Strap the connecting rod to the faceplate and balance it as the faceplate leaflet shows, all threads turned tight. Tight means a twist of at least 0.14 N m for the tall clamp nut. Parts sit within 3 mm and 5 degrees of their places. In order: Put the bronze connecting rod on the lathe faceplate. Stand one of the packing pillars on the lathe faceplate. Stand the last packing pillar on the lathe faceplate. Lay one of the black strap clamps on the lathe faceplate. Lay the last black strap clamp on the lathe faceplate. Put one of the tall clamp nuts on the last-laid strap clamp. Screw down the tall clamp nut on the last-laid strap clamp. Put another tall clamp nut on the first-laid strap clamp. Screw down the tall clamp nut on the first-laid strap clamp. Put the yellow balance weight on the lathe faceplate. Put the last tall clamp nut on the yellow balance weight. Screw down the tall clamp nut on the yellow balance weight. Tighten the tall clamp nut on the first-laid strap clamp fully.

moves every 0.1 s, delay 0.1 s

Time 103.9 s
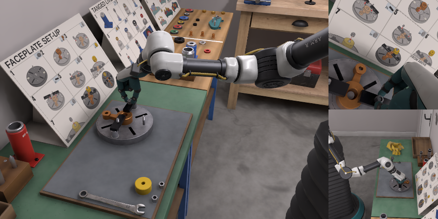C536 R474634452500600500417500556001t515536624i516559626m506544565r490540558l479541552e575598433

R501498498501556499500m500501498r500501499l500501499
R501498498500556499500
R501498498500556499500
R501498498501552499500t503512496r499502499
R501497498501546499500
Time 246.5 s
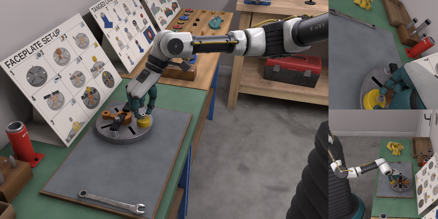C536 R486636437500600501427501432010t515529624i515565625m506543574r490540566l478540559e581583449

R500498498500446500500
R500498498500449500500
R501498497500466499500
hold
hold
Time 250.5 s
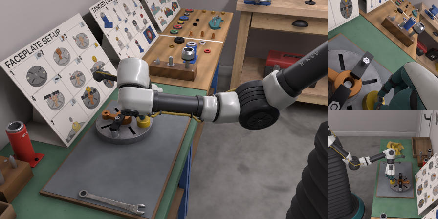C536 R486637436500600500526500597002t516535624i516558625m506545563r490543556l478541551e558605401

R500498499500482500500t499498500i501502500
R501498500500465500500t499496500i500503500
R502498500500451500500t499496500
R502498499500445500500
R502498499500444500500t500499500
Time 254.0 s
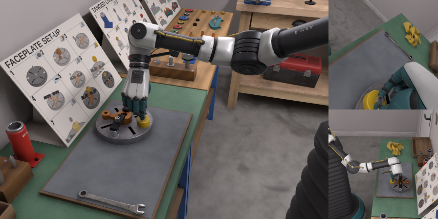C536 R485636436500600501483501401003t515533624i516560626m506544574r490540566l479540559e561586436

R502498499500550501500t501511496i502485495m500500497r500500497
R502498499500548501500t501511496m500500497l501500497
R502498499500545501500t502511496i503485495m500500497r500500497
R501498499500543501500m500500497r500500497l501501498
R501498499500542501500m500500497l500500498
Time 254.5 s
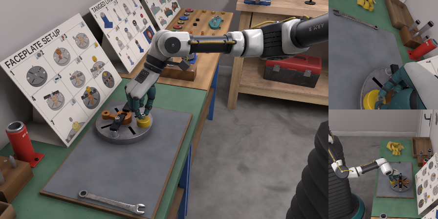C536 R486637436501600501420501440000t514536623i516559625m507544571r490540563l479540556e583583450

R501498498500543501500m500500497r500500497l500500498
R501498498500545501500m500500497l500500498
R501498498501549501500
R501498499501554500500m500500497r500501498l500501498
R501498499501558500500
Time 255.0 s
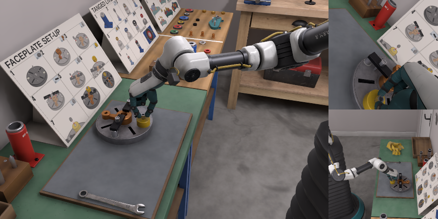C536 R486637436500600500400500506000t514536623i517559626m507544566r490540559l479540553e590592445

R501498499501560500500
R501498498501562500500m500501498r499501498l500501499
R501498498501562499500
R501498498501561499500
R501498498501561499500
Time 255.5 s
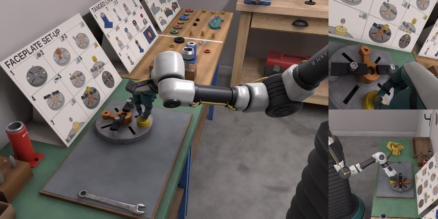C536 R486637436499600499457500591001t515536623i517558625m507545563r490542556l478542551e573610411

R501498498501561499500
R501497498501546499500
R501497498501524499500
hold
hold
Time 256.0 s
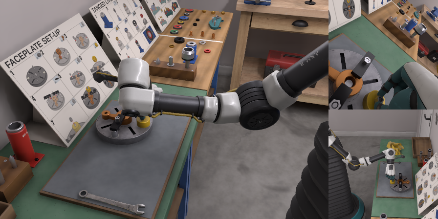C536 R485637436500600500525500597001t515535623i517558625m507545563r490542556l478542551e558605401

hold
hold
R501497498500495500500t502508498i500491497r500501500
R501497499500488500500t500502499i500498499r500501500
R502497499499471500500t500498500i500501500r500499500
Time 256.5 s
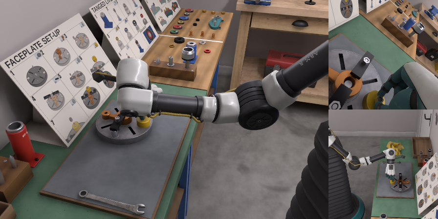C536 R486637436500600501525499597002t515535623i517558626m507545563r490542556l478542551e558605401

R502497499499456500500t500496500i501503500r500499500
R502498500500446500500t500496500
R502498500500444501500t500498500
R501498500500443501500
R501498499500443500500
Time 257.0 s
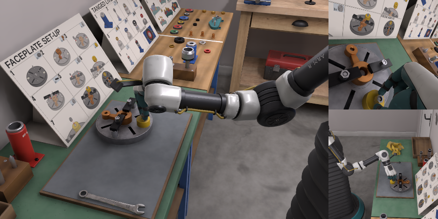C536 R486636436501600500458500591008t515531623i517562626m507545563r490541556l478542551e574610413

R501499499500442500500i500501500m500500501
R501499499499443500500t500499501i499502500m500499505r500499502l500500503
R501498499499445500500i498502500m500498507r500499506l501498505
R500497499499448500500m500499507l500499503
R500498499499452500500l500500502
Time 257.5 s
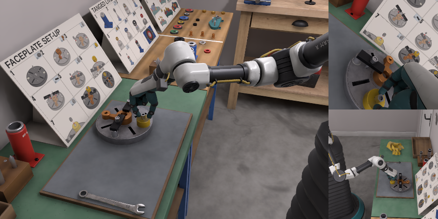C536 R486637436501600501401501512009t515530624i516565626m507543568r490540560l478541555e590592445

R499498500498455500500r500500502l500500502
R499498501498459500500m500500502r500500502l501499503
R499498501499459500500t500499500r500500502
R500498501500459500500m499500502r500500502l501499502
R500498500499457500500m499500502r500500502
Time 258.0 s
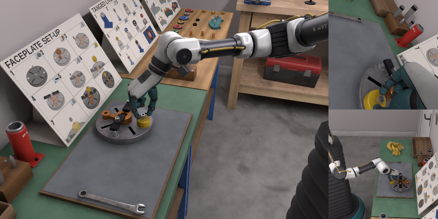C536 R486637436501600501417501444009t515530624i515565626m507543572r490540564l479540558e583583450

R500498500499453500500
R500498499500450500500
R500498498500447500500
R500499498500449500500
R501498497500464499500
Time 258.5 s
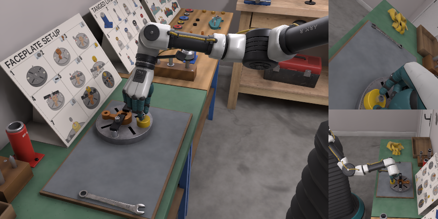C536 R486637437499600501473500404010t515529624i515565626m506543574r490540566l479539559e566586439

hold
hold
hold
hold
hold
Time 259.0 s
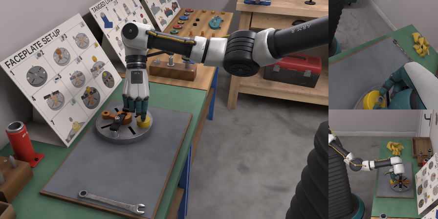C536 R486637436500600500504500400010t515529624i515565626m506543574r490540566l479539559e554584431

Rt500505500i500494500
R500499499500502500500
R501499499500504500500t500505500i500493500
R502498499500507500500t500505500i501493500
R502498500500513500500t500501500i500497499
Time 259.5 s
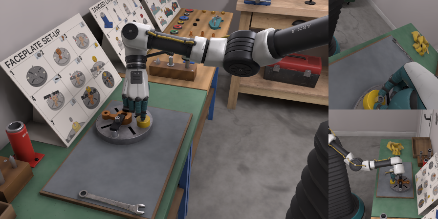C536 R485637436500600500501500400003t515534625i515560626m506543574r490540566l479539559e555585431

R502498500500522500500t501506498i502492497m500500499r500500499
R502499501501536501500t501511496i502487495m500500497r500500497l500500498
R502498501501548501500t502514495i503484494
R503498500500551501500m500500497r500500497l501500497
R502498500499548501500t502512496m501500497r500500497
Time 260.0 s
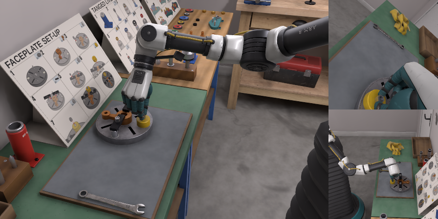C536 R485637437500600501459501409000t515536624i516559626m506543572r490540563l479539558e570586442

R502498499500545501500m501500497l501501498
R501498499500544500500t503511496m500500497r500500497l500500498
R501498498500543501500m500500497l500500498
R501498498500543501500m500500497r500501497l500500498
R502498498500545501500
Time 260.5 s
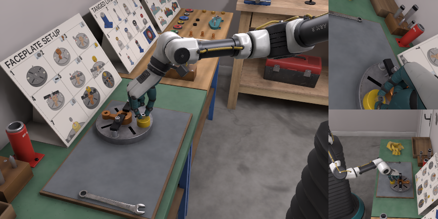C536 R485637437501600500408501461000t514536624i517558626m506544567r490540560l479540554e587584451

R502498499500548501500t504512496m500500497r500501498l500501498
R501498499501553500500
R501498498501557500500
R501498498501561500500m500501499r499501499l500501499
R501498498501562500500
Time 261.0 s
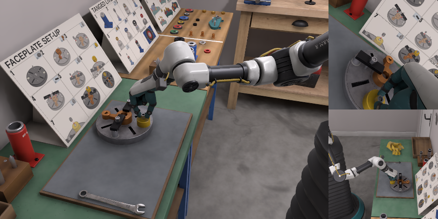C536 R486637437500600500412500548000t516536624i517558626m507544563r490541557l479541552e586605429

R501498498501562500500
R500498498501562499500r500502499
R500498498501563499500
R500498498501562499500
R501497498501548500500
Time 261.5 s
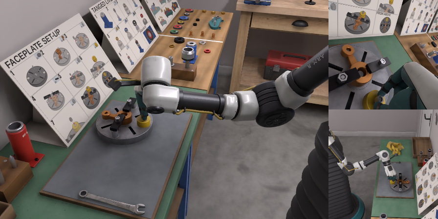C536 R486637437500600499484501599001t515535624i517558626m507545563r490543556l478542551e568609408

R501497498501526500500
hold
hold
Ri501486495
R500497498500495500500t501506498i500493498
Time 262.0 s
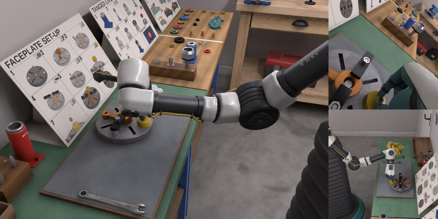C536 R486637436500600500526500597001t515535624i517558626m507545563r490543556l478542551e558605401

R500496499500488500500t499500500i501500500
R501496499500470500500t500497500i501502500
R501497500500453500500t500495500i501503499
R502498500500441500500t500495500i500503499
R502498500500438500500t500498500
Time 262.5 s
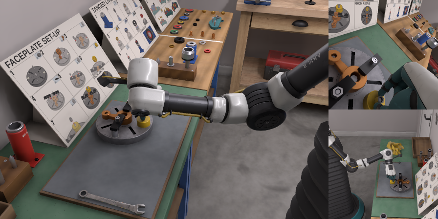C536 R485637436500600500493500600006t515532624i517561626m507545563r490543556l478542551e566608406

R502498499500438500500i499503500m500499502r500499502l500499501
R501498499500438500500m500499506r500498504l500499503
R501498499499438500500t500499500i499501500m500498507r500497505
R501498499499439500500m500498505r500499506l501499505
R501498499499444500500m500500505
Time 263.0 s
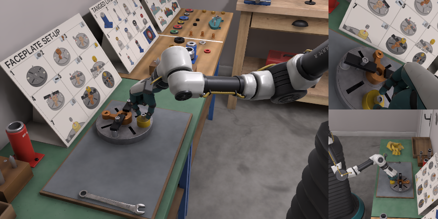C536 R486637437501600501407500537009t515530624i516565625m507543569r490540560l478540554e589598439

R500498499499450500500r500500504l500500503
R499498500498454500500m499502504l500500502
R499498500498457500500m499501502r500500502l500500502
R499498501499458500500
R500498500499459500500r500500501
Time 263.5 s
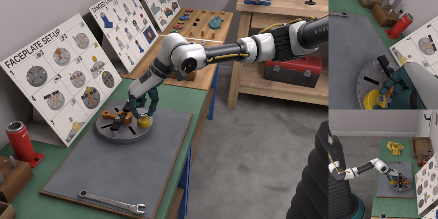C536 R486637436500600501409501460010t515529624i516565625m506544574r490541565l478540559e586583451

R500498500499457500500l501499501
R500498499499455500500
R499498499500452500500
R499499499500448500500
R500499498500454500500
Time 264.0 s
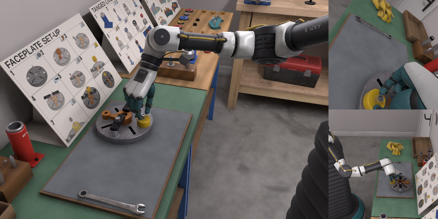C536 R486637437500600500451500413010t515529624i516565625m506544574r490540566l479539560e573585444

R501498496500472499500
hold
R503498500501498499500
hold
hold
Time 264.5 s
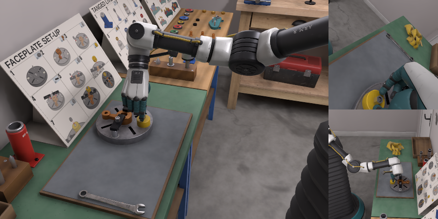C536 R485637436500600500491500400010t515529624i516565625m506544574r490540566l479539560e558585434

R502499499500501500500t500503500i500496500
R502498499500502500500
R503498500500504500500t500503500i500495500
R502498499500507500500t500503500i500495500
R502499499501514500500i500497500
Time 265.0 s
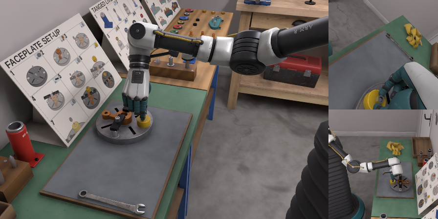C536 R486637437500600500488500401005t515532624i516561626m506544574r490540566l479539560e560586435

R502498500501522500500t500503501i500500499
R502498501501534500500t500503500
R502498501500544501500t500504500i500501500
R502498500500547501500t500505500
R502498499500546501500t500501500i500499500
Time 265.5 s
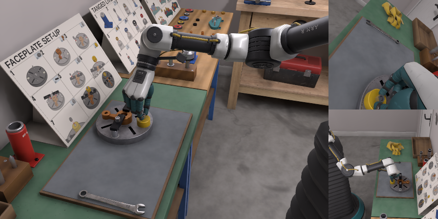C536 R486637437501600501449502414003t515536624i516562626m506544574r490540566l479539560e573586444

R501499498500544501500t501504498i501492497m500500499r500500499l500500499
R500499498500543501500t501509496i502486495m500500497r500500497l500500497
R500498498500542501500t501512495i502484494l501500497
R500498498500543501500i502485495m500500497r500500497
R501498499500547501500t501512496m500500497r500500497l501501497
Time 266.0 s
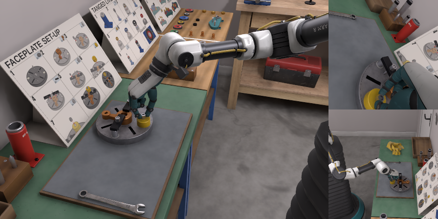C536 R486637437501600500403501475000t515538624i516561625m506544572r490540563l479539557e590586450

R501498499500551501500i502487496m500500497
R501498499501555501500m500500497r500500497l500500498
R500498499501558500500m500500497r500500497l500500498
R500498499501559500500
R500498500501559499500m500500497r500501497l500501498
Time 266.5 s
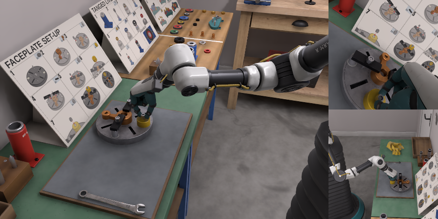C536 R486637436500600499413500549000t516537624i516561625m506544568r490540560l479539554e587603432

R500498500501559499500
R501498500501559499500t500511496i502490496m500500497l500501499
R501498500501559500500t500510497i502492497m500500497r499501499l500501499
R501498500501556500500t500509497i501493498m500501498
R501497500501539499500t500508498i500495499r500502499
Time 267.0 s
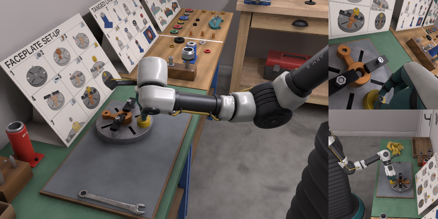C536 R486637436499600499501501600001t516536624i517560625m506545563r490541557l478541551e562607404

R501497500501519499500t500510497i500494498l500501500
R502498500t500508497i500494498r500501499
Rt501510497i501493498
Rt501511496i501492497
R502497500500497500500t501506499i501496499
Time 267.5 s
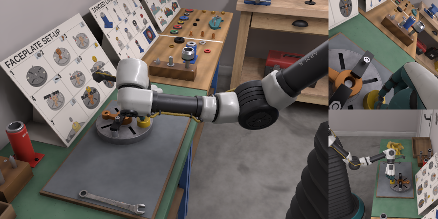C536 R486637436500600500527500596002t515536624i516560625m506545563r490543556l478542551e558604401

R501496500500493500500t500501500i500499500
R501496500500481500500t500498500i500502500
R502497500500465500500t499497500i499504500
R502498500500451501500
R502498499500444501500i500501500
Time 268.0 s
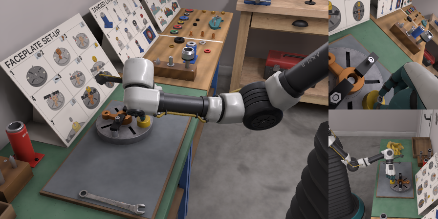C536 R486637436501600500505500600005t516533625i516562625m506545563r490543556l478542551e563607404

R501498499500443500500i500499500
R501498499500442500500
R500498499499443500500t500498500m500498503r500499504l501498502
R500498498499442501500i500501500m500499504l500499503
R500498498499443501500t500498500m500499508r500497504l501498505
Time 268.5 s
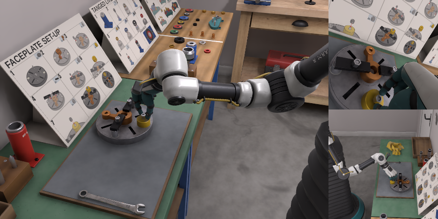C536 R486637437501600501424500565007t515532625i515563625m506545563r490542557l478542551e583607426

R501498497499444500500r500499505l500499504
R501498498499447500500m500500503r500499505
R500498498498452500500m500500502r500500504l500500502
R499498499498456501500m500500502l500500502
R499497499499459500500
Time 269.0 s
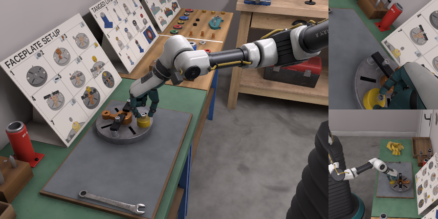C536 R486637437501600501403501476009t515530625i515565625m506543571r490540565l478540557e589584451

R499497500499459500500m500500502r500500501
R500498499499458500500m500500502l501500501
R500498499499455500500
R500498499500452500500
R500498499500448500500
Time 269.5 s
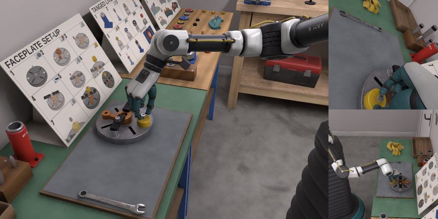C536 R486637437500600501441501419009t515530625i515565625m506543574r490540566l479540559e574585445

R500499498500446500500
R500498497499456499500
R501498496500475499500
hold
hold
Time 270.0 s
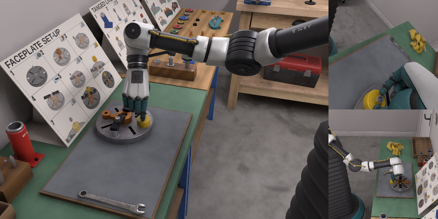C536 R485637436500600499501499400009t515530625i516564625m506543574r490540566l479540559e555584431

hold
hold
R501498499500500500500
Rt500506500i500496500
R501498499500501500500
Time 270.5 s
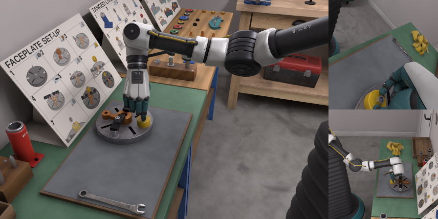C536 R486637437500600500502500400009t515530625i516564625m506543574r490540566l479540559e555584431

R501498499500503500500t500506500i500496500
R501498499500505500500t500505499i500496500
R501498499500510501500t500500499i500498500
R502499500500518501500t501506498i501495498
R502499500501529500500t501511496i502491496m500500497r500500497l500500498
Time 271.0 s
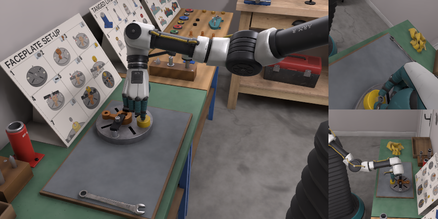C536 R485637437500600500495500400002t515535625i515560626m506543574r490540566l479540559e557585433

R502498501501542500500t501516495i502487495
R502498500500549500500t502514496m500500497r500500497l501500497
R502498499499550501500t502513496m500500497r500500497
R502498499499547501500t502512496m500500497r500500497l501500498
R501498499500544501500m500500497r500500497l500500498
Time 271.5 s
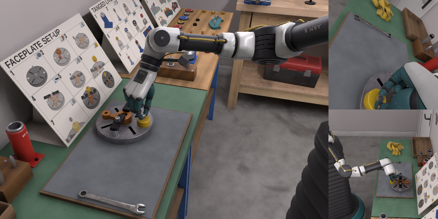C536 R486637437501600501436501423000t515538624i516560625m506544570r490540562l479540556e578585447

R501498498500542501500
R501498498500542501500m500500497r500501497l500500498
R501498498500544501500
R500498499500547500500i502486495m500500497r500501498l500501498
R500498499501551500500
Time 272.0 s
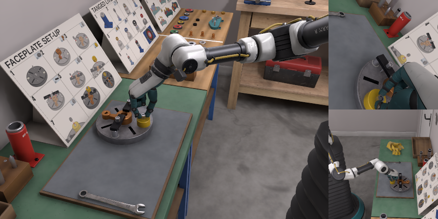C536 R486637437500600499400500490000t515538624i516560625m507544566r490541558l479540553e590590447

R500498499501556500500m500501498r499501498
R500498499501560500500
R500498499501561500500m500501498r500501499l500501499
R500498499501562499500
R500498499501562499500r500502499
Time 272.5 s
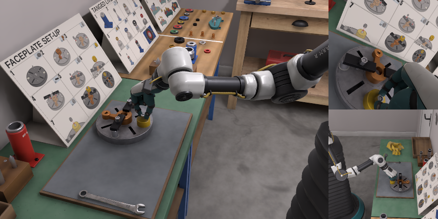C536 R486637436499600499432500573001t516537624i516559625m507545563r490542556l478541551e580609419

R500498499501562499500
R501498499501561499500
R501497499501555499500
R501497499501535499500
hold
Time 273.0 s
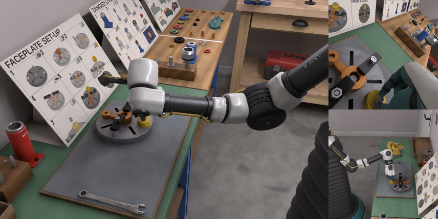C536 R486637436499600500514500599001t515536624i516559625m507545562r490543556l478542551e562607403

R502497500500503499500
hold
hold
R501496499500495500500t502513496i502490497
R501495499500487500500t501506499i501495499
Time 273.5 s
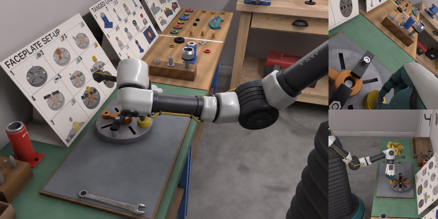C536 R486637436500600500527500596001t515536624i516559625m507545562r490543556l478542551e558604402

R501496500500469500500t500499500i500500499
R502496501500453500500t500497500i500502500
R502497500500442500500t500496500i500503500
R502498500500439501500t499498499
R501499499500438501500i499500500
